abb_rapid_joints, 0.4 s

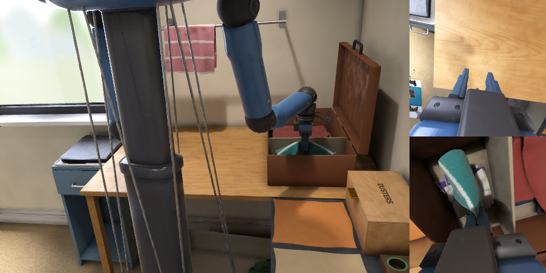R joints 20 10 85 2 -91 -117, 487 -359 884, 7 1 -100, 99 12 7, 8. L joints 32 -14 128 5 -102 -19, 341 358 982, 20 4 -98, 20 -98 1, 41. Torso joints 804. Base. Camera -895 -507 1516, 85 37 -38, 37 -93 -8
T_ROB_R: MoveAbsJ [20.3,9.7,85.1,1.8,-91.1,-117.2], vmax, fine, tool0;
T_ROB_R: g_MoveTo 7.8;
T_ROB_L: MoveAbsJ [32.0,-14.0,127.6,4.5,-102.4,-18.7], vmax, fine, tool0;
T_ROB_L: g_MoveTo 41.2;
Set_torso [804.5];
Set_base [0.0,0.0,0.0];

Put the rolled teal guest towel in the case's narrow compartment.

T_ROB_R: MoveAbsJ [20.0,10.5,82.2,1.2,-89.9,-116.9], vmax, fine, tool0;
T_ROB_R: g_MoveTo 6.0;
Set_base [0.1,0.0,0.0];
